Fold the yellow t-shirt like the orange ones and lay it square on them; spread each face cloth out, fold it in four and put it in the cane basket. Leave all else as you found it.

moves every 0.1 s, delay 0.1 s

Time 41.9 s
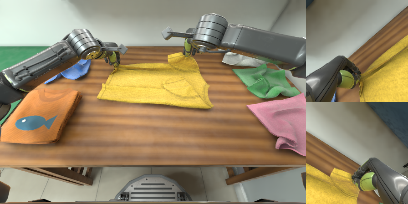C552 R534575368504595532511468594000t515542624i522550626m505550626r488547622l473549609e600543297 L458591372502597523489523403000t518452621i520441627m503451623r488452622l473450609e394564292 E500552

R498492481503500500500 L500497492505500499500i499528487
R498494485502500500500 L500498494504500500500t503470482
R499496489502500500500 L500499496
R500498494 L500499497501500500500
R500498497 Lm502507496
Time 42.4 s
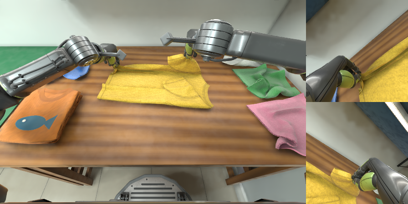C552 R533572361504593537511463592000t515542624i522550626m505550626r488547622l473549609e602542295 L458590369503596529489529405000t518451621i521440627m503451623r488452622l473450609e391565290 E500552

Lr500501500
R500499499 Ll500501500
Lt502471481
Lm500509495
hold
hold
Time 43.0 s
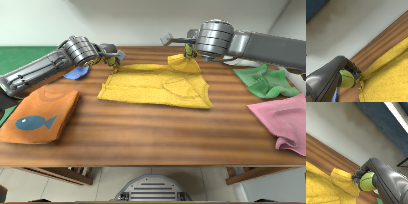C552 R533572360504593537511463592000t515542624i522550626m505550626r488547622l473549609e602542295 L458590369503595530489530405000t518450621i522440627m504451624r488453622l472451610e391566289 E500552

hold
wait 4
R500499495 L499498498502500500500
R499500489 L498497496503500500500
R499501484501500499500 L498497494504500499500
R498502480 L498497494506500499500
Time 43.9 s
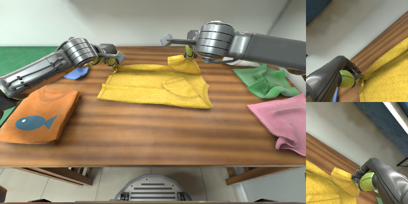C552 R533572358504593537511463592000t515542624i522550626m505550626r488547622l473549609e602542295 L458589369503595532489532406000t518450621i521440627m503452624r488453622l472451609e390566288 E500552

R498503479501499500500 L498497493506501499500
R498504480501499500500 L497497493506500499500
R499506480 L498499492506500499500
R499506480 L498500492507500499500
R499507481 L499500492507500499500
